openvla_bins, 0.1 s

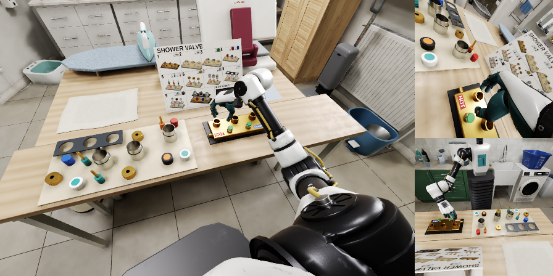R 61 -91 740, -2 63 78, -85 -42 31, 43, tips 15 18 124, 24 76 126, 6 76 125, -10 41 62, -22 40 56. Base. Camera 630, 2 -63 -78

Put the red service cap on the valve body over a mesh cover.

110 125 130 127 126 126 116 128 128 128 128 128 128 128 128 128 128 128 128 128 128 129 128 128 128
